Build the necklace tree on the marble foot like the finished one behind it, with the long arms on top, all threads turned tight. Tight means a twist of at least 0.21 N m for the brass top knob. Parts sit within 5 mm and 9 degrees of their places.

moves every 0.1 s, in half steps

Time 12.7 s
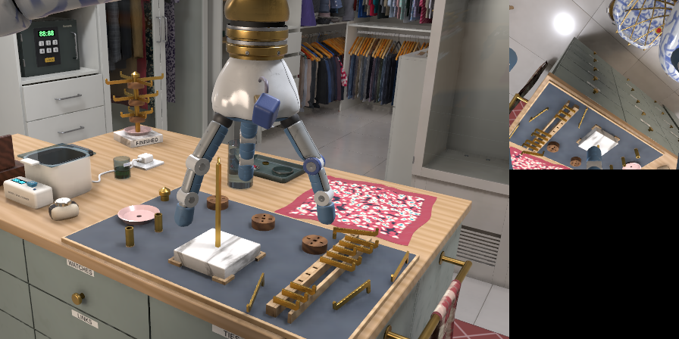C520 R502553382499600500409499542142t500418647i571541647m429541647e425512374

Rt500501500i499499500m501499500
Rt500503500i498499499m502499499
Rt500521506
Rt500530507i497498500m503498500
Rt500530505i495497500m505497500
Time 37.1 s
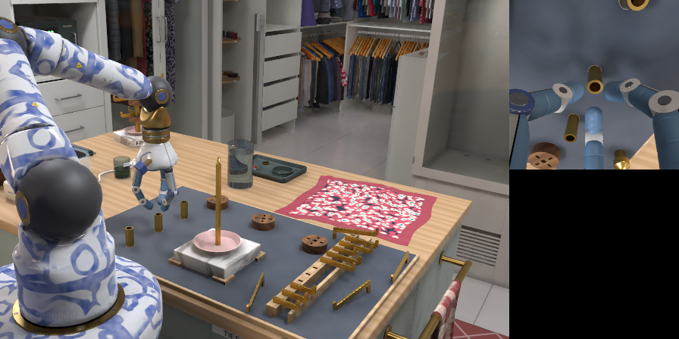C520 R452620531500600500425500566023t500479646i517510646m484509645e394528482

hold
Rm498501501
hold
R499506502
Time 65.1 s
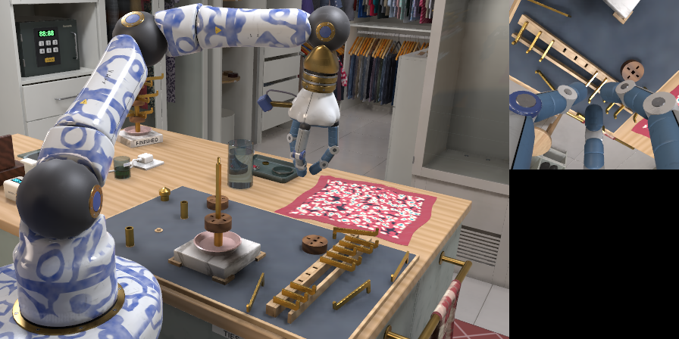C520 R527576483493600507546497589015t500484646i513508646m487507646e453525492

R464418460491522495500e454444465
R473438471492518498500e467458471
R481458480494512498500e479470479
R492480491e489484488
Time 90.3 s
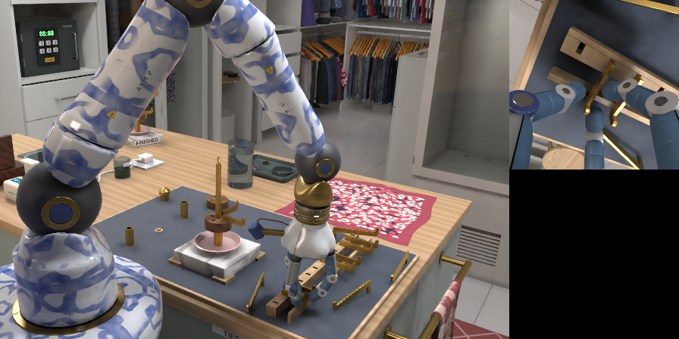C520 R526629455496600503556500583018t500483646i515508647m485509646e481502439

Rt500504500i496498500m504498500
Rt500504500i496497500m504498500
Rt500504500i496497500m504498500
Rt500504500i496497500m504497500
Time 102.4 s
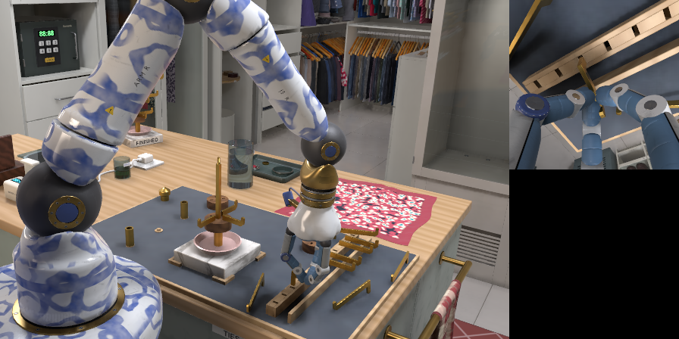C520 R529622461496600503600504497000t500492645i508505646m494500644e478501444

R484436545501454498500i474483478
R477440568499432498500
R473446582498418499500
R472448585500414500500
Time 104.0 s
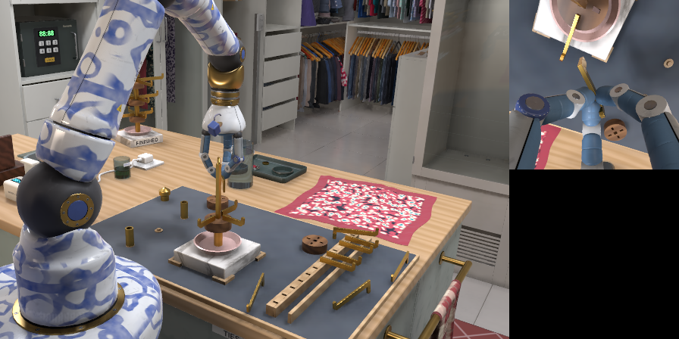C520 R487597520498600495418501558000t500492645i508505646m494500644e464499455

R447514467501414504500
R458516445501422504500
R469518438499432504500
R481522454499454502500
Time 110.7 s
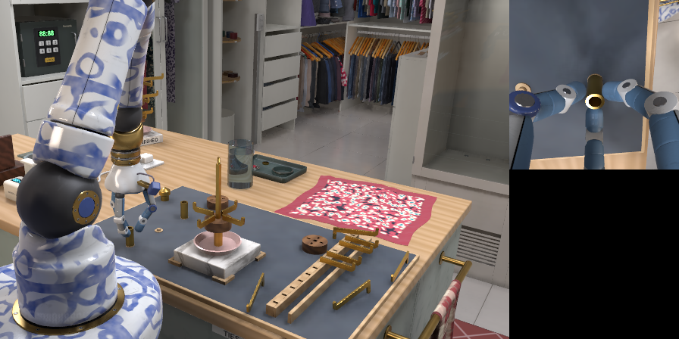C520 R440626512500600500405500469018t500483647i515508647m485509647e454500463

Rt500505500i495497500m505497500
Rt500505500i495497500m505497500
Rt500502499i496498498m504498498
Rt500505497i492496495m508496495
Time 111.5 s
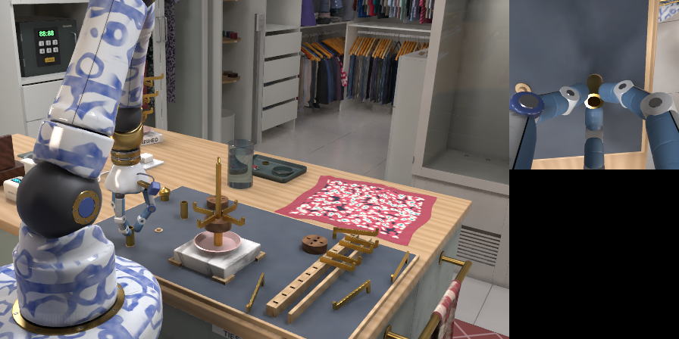C520 R440626512500600500405500469013t500486646i512506647m487507646e454500463

hold
R501476498
R505450497
R523428492
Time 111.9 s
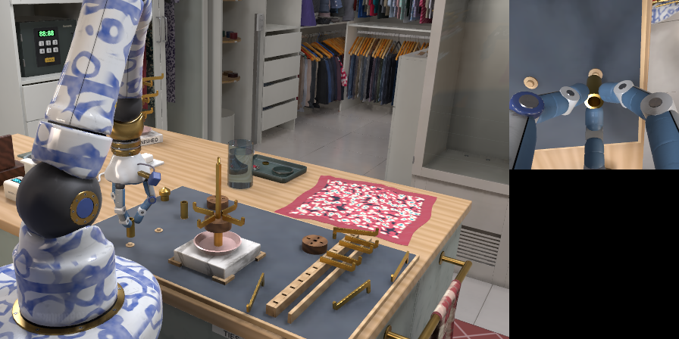C520 R441619511500600500405501469013t500486646i512506647m487508646e454497459

R543414488
R559408485
R568408481
R573408480
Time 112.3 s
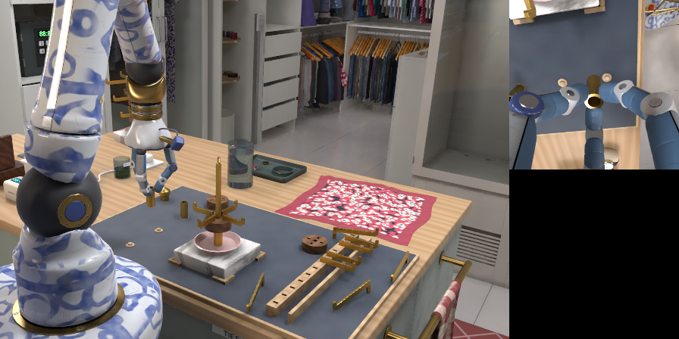C520 R454599508500600501405500469013t500486646i512506647m487508646e449491442

R575408481
R575408481499500498500
R575408479
R575410479i488495494m510493495
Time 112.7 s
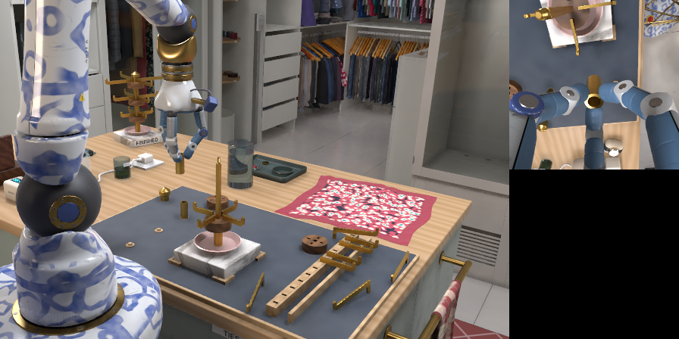C520 R470579503500600501405501469013t500486646i512506647m487508646e441488433

R577414480
R577432480
R573456479
R553490485
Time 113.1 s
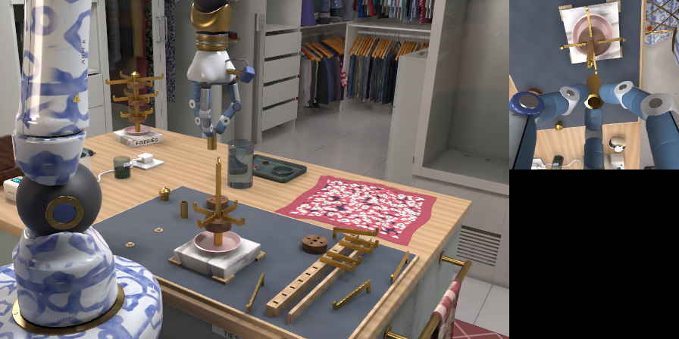C520 R485566499500600501405500469013t500486646i512507647m487507647e441488432

R527514494
R509516499
R502506499
hold
hold
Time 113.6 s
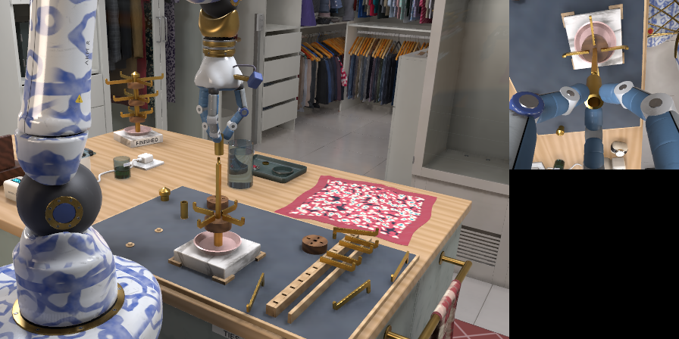C520 R487569499500600500405501469013t500486646i512507647m487507647e443488432

hold
R500502500499500502500
R500504500501500504500i489493494m512493494
R502506501
R501508498
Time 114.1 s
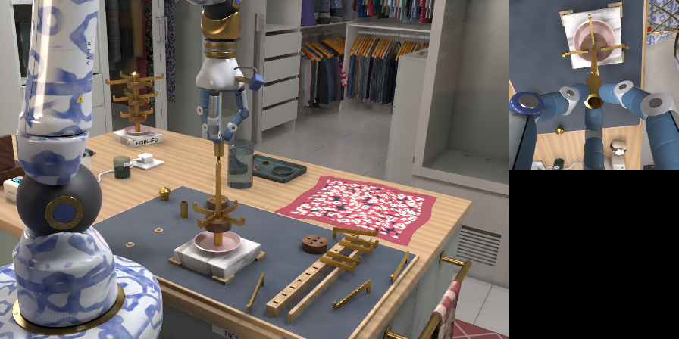C520 R488570499499600501405499469013t500486646i512507647m487507647e444488433

R500510500
R500510500
R500510500
R500508500
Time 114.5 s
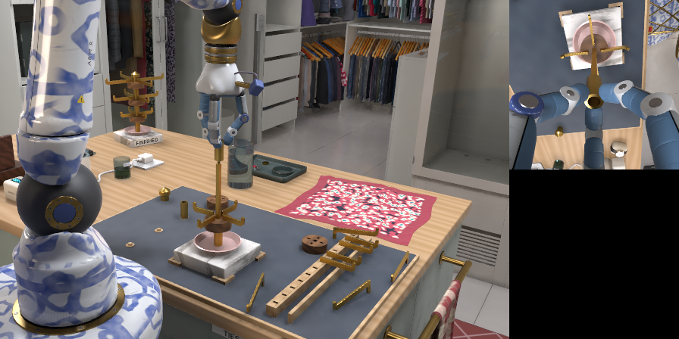C520 R487572499499600501405499469013t500486646i512507647m487507647e445489433

R500508500
R500510500
R500510500
R500508500
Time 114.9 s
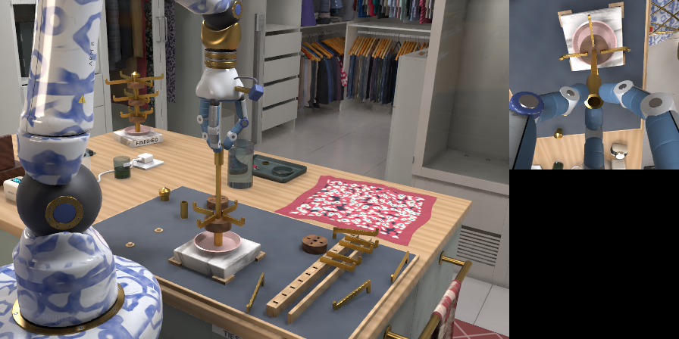C520 R487574499499600501405499469013t500486646i512507647m487507647e445489433

R501508498
R501508498
hold
R500502500
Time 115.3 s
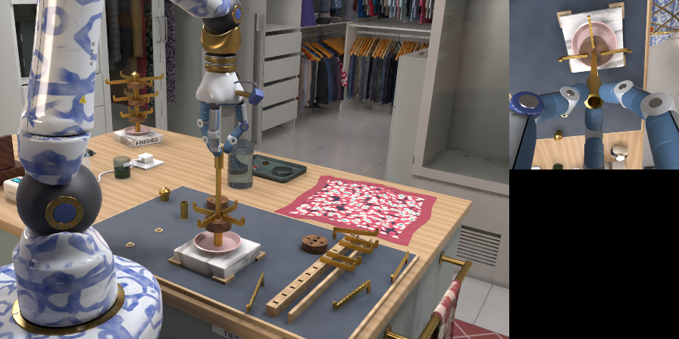C520 R488576498499600501405499469013t500486646i512507647m487507647e446489433

R500500500
hold
hold
hold
R500522500
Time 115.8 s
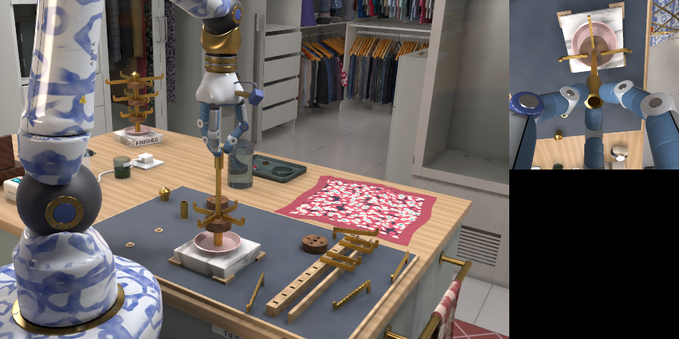C520 R487576498499600501405499469013t500486646i512507647m487507647e446489433

R500546500
R500562500
R500568500
R500568500
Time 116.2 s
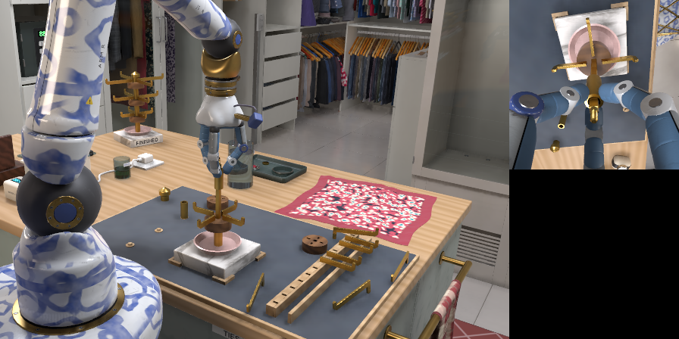C520 R487589498498600500405499469013t500486646i512507647m487507647e451490436

R500566500
R500556500
R500542500e529508509
R500522500
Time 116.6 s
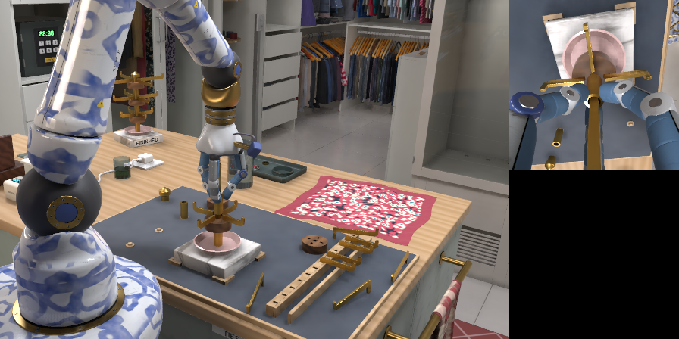C520 R487601499498600500405499469013t500486646i512507647m487507647e457492439

hold
hold
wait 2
Rt500504498i494497497m506496497
Rt500499500i499500500m501500500
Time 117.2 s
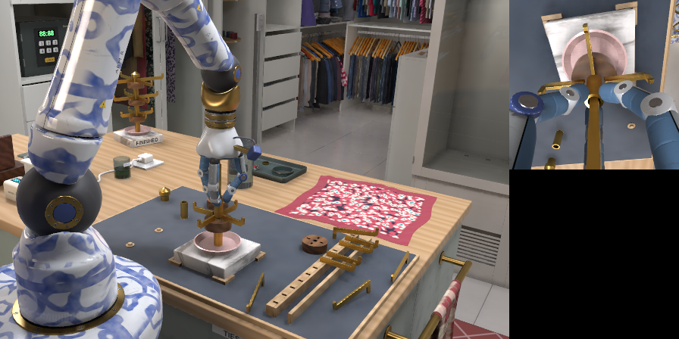C520 R487602498499600500405499469013t500486646i513507647m487507647e458492439

Ri501500500m499500500
Rt500499500i501501500m499501500
Rt500498500i502501500m498501500
Rt500497500m498501500
Rt500492500i507504499m493504499
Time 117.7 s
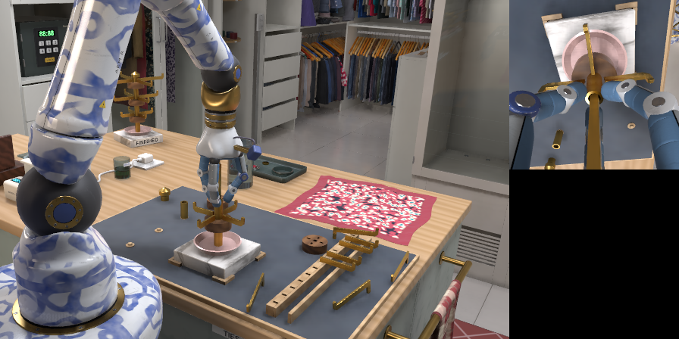C520 R487602498499600501405499469019t500483646i515508647m485509647e458492439

Rt500487500i511507499m489506499
Rt500483500i515509500m486508500
Rt500482500i516510500m484509500
Rt500489500
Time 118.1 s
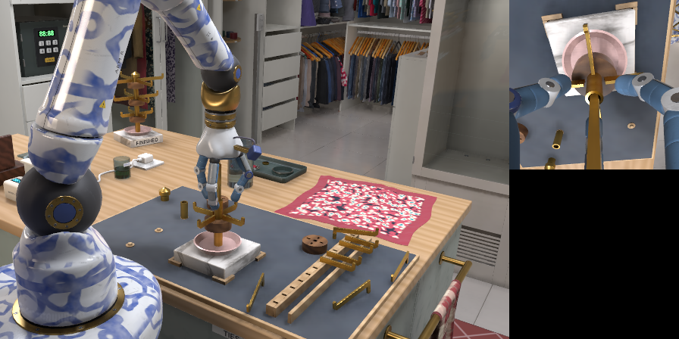C520 R487602498499600501405499469052t500465647i529517647m471517647e458492439

Rt500494500
hold
hold
hold
hold
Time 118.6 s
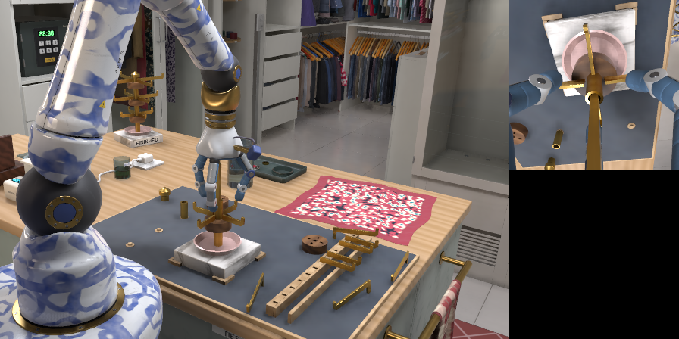C520 R487602498499600500405499469066t500459647i535521646m464521647e458492439

R500486500
R500462500
R501438498
R500420500
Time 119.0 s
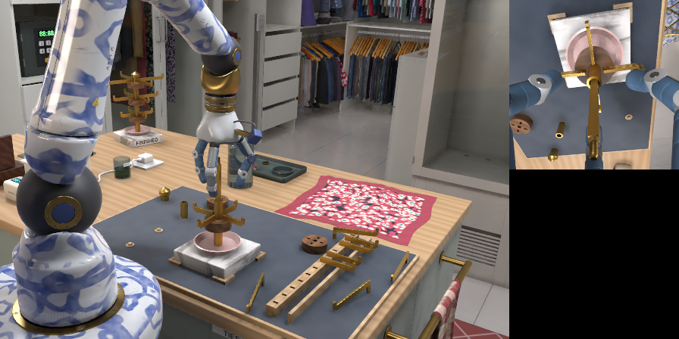C520 R488592498499600501405499469066t500459647i535521646m464521647e454490437

R500410500
R504406501499504502500
R525434506499524502500
R562488517498556501500
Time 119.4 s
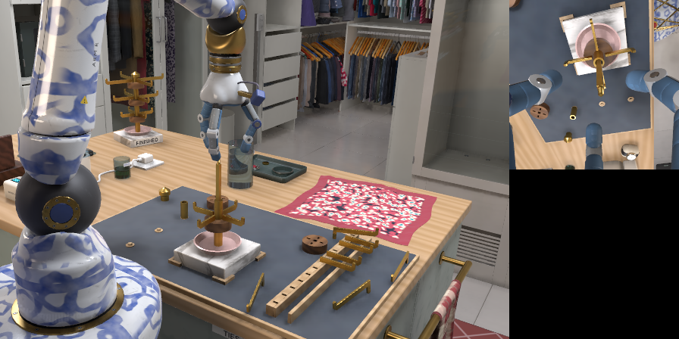C520 R491576499499600501402499482067t500459647i535521646m464521647e448489434

R585534524498578501500
R587562524500586500500
R579576522500588500500
R577582522500588500500
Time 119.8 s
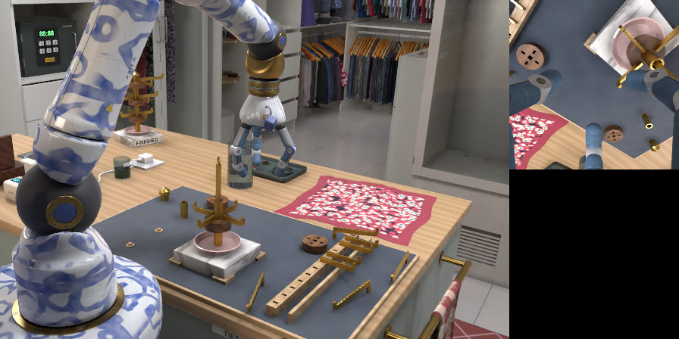C520 R510590505498600500411498545067t500459647i535521646m464520647e465495442

R577586522501588498500
R575584521499588498500
R575584521499586498500
R577584522501586498500
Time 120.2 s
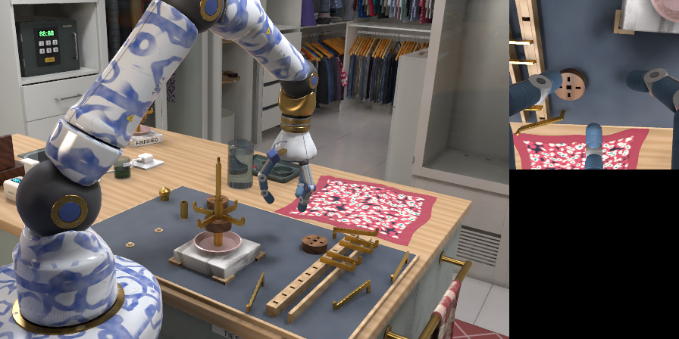C520 R526608509498600499458500591067t500459647i535521646m464520647e479506454

R573580520501584498500
R566574518501576496500
R548562513501556496500
R527546508502532499500
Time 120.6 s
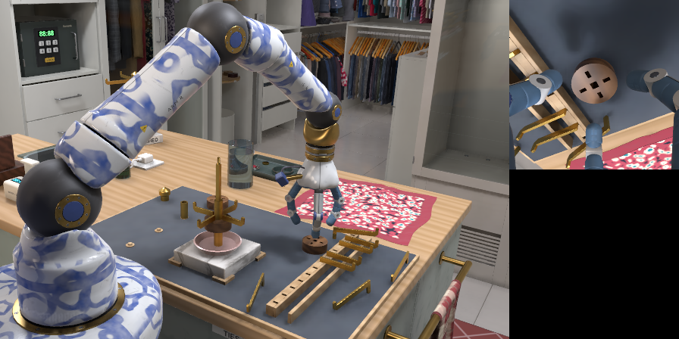C520 R539623512499600499506501600067t500459647i535521646m464521647e488518463

R511530504502512499500
hold
R500502500
hold
hold
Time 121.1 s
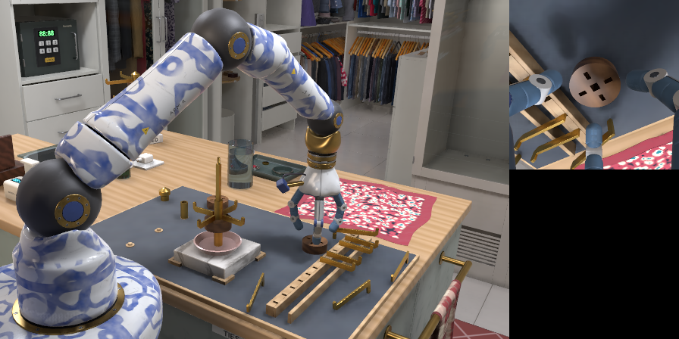C520 R540625513500600500508500600067t500459647i535521646m464521647e489521464

R500512500
R498526499
R498530499
R500526500
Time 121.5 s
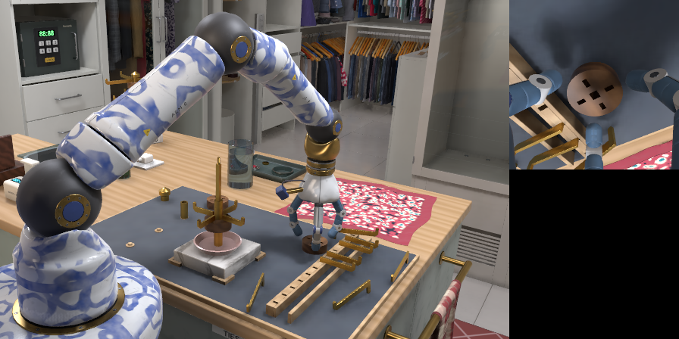C520 R539630513500600500508500600067t500459647i535521646m464521647e490523465

R500516500
hold
hold
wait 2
Rt500503500i498498500m502499500
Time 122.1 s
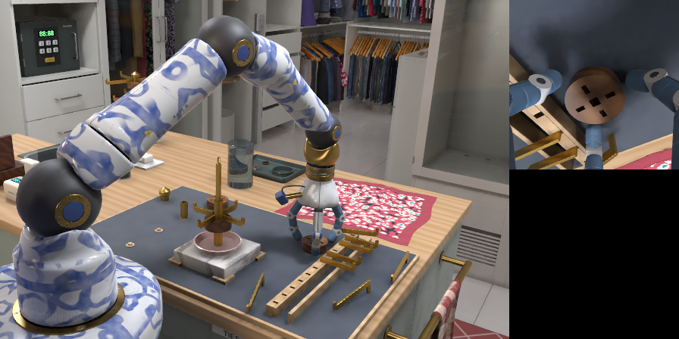C520 R539632513500600500508500600066t500459647i535521646m464520647e491524466

Rt500505500i496497500m504498500
Rt500505500m504498500
Rt500505500i496498500m504498500
Rt500505500i496498500m504498500
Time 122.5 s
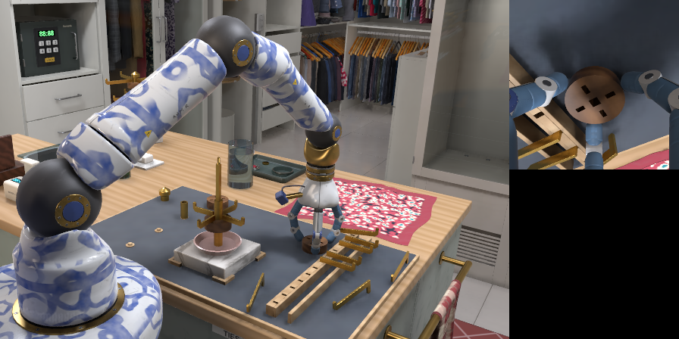C520 R539632513500600500508500600056t500465647i531518646m468518647e491524466

Rt500505500i496498500m504498500
Rt500502500i499499500m504497500
Rt500503499i497498499m503498499
Rt500506498i493496498m507496498
Rt500509497i488493496m511494496
Rt500509497m511493496
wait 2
R500474500
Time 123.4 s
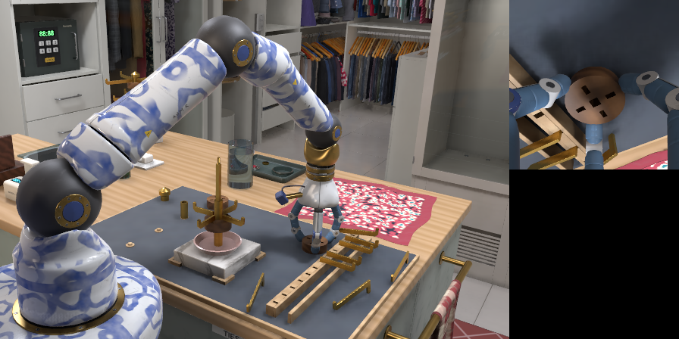C520 R539632513500600500508500600051t500468646i529517646m471517646e491524466

R494444500
R475420501
R455404503
R442396505
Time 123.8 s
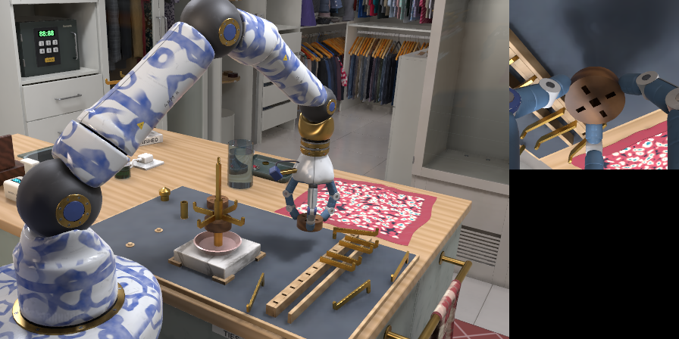C520 R534616513500600501508499600051t500468646i529517646m471517646e484514462

R433394507
R429396506
R428396503
R422402495
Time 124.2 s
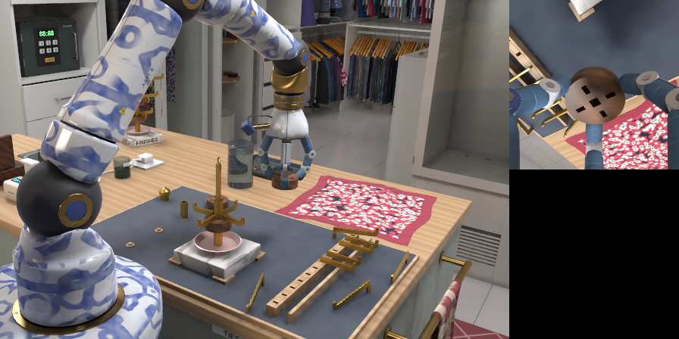C520 R519593514501600501509499600051t500468646i529517646m471517646e470502455

R415410482
R408424466
R404438452
R408454445498498501500
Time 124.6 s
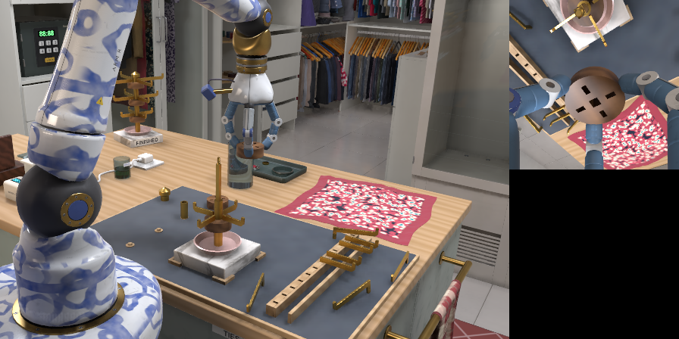C520 R500576507501600501509499600051t500468646i529517646m471517646e454492443

R420470446
R447494463
R473512479
R490514493
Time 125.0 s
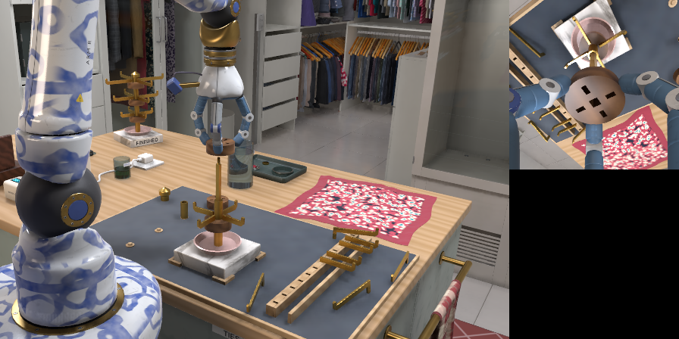C520 R488574499501600501508499600051t500468646i529517646m471517646e444488434

hold
hold
hold
hold
R501502498
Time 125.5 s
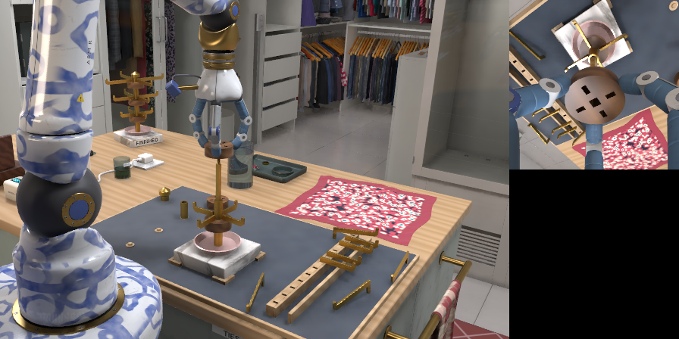C520 R487574499500600500508500600051t500468646i529517646m471517646e444489434

R501504498501498502500
R500506500
R500508500500500500500
R498508499
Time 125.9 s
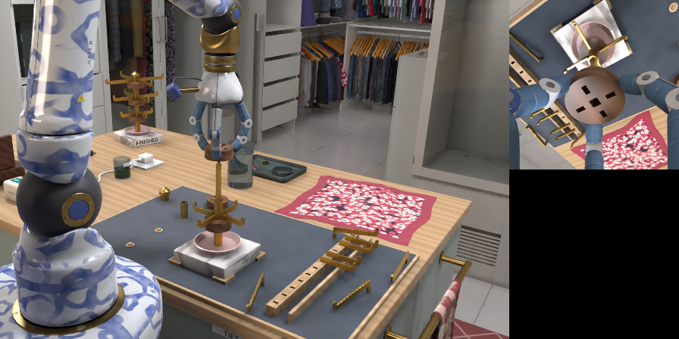C520 R487576499499600501507500600051t500468646i529517646m471517646e444489434

R500508500
R500508500
R500508500
R500508500
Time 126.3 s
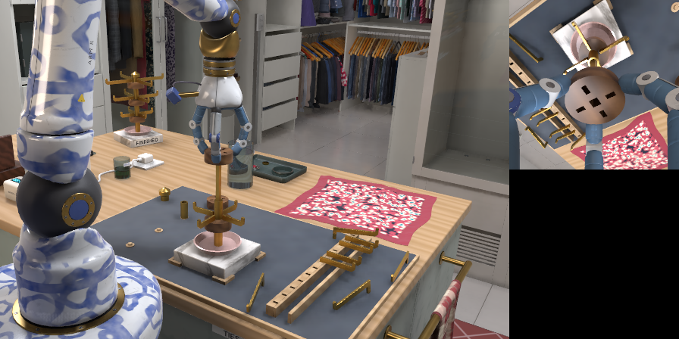C520 R487578499499600501507499600051t500468646i529517646m471517646e444489435

R500510500
R500510500
R500508500
R500508500
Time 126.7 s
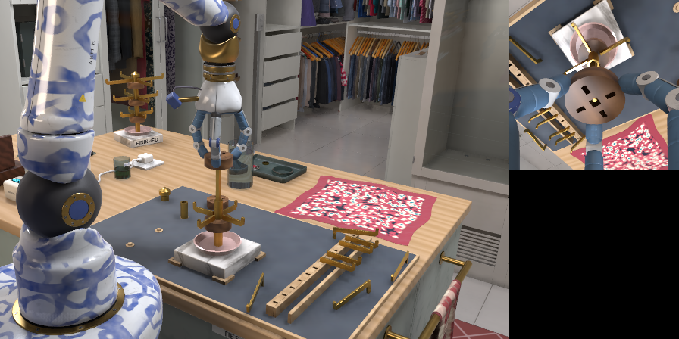C520 R487580499499600501507500600051t500468646i529517646m471517646e445489435

R500508500
hold
hold
hold
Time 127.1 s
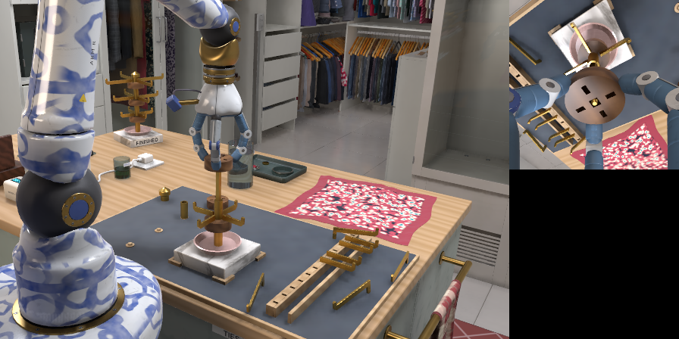C520 R487581499499600501507500600051t500468646i529517646m471517646e445489435

R500522500
R500546500
R500558500
R500560500
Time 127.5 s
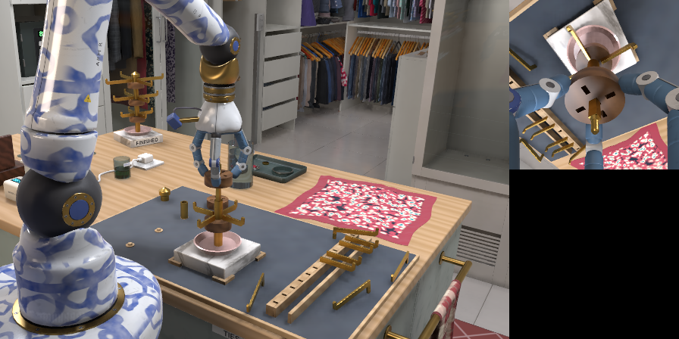C520 R487591499499600500507500600051t500468646i529517646m471517646e448490438

R500554500
R500540500
R500520500
R500504500
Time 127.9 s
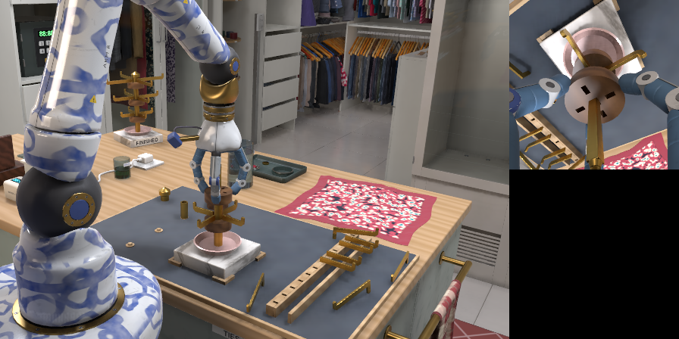C520 R487598499499600500507500600051t500468646i529517646m471517646e451491441

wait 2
Rt500506499i492495498m508496498
Rt500502499i497498499m503499499
Rt500499500i501500500m499500500
Rt500499500i501501500m499501500
Rt500498500i501501500m498501500
Rt500498500i502501500m498501500
Rt500494500i505503500m495503500
Ri504502500m496502500
